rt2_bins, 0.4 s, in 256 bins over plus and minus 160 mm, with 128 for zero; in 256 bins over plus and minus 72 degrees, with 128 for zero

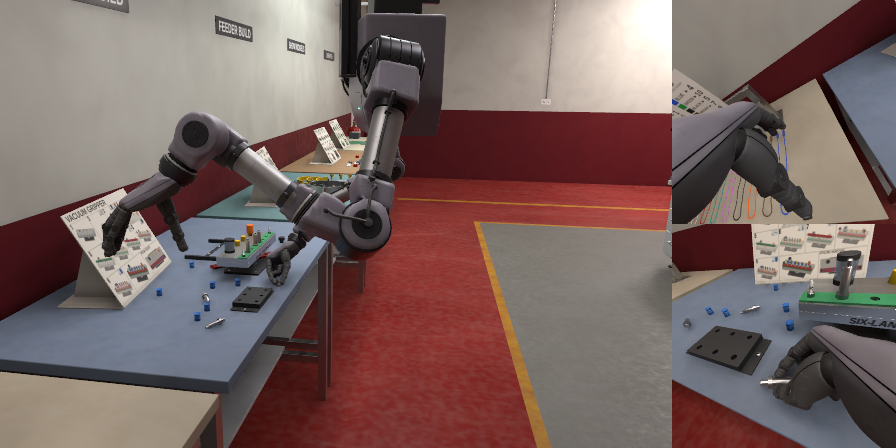R 280 -323 13, -1 65 -76, 97 -17 -16, 0, tips 14 35 124, 21 56 126, 5 44 66, -12 41 58, -27 39 53. L 498 375 335, 0 0 -100, -100 0 0, 96, tips 15 12 123, 26 -105 124, 5 -106 125, -16 -106 122, -40 -102 103. Base. Camera 260 1352 615, -9 -97 -24, -100 9 1

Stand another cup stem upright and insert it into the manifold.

0 126 121 144 109 128 128 255 129 125 129 129 131 130 128 129 128 128 128 128 128 128 128 128 128 128 128 128 128 0 128 128 128 128 128 128 128 128 128 128 128 128 128 128 128 128 128 128
